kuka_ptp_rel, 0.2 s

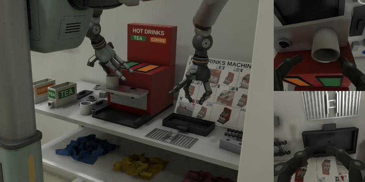R joints 99 48 -125 95 -60 5 43, 525 -320 147, -2 3 -100, -6 100 4, 25, tips 0 -22 145, 23 103 129, 0 21 146, -23 103 129. L joints 100 19 -120 127 -64 -37 93, 468 56 207, 48 -10 -87, 19 98 -1, 67, tips 0 46 145, 23 -97 134, 0 -39 147, -23 -103 129. Torso joints 838. Base. Camera -630 -861 576, 77 56 -30, 59 -81 2

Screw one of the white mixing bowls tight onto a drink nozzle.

R: PTP_REL {A1 0.07, A2 0.10, A3 0.01, A4 0.23, A5 -0.04, A6 -0.10, A7 0.10}
R: GRIP(24.8)
L: PTP_REL {A1 0.97, A2 -3.91, A3 0.76, A4 -1.00, A5 -6.04, A6 2.57, A7 13.32}
L: GRIP(74.0)
L: SET_thumb({thumb_x 0.0, thumb_y -1.1, thumb_z 0.0})
L: SET_middle({middle_x 0.0, middle_y -2.0, middle_z 0.0})
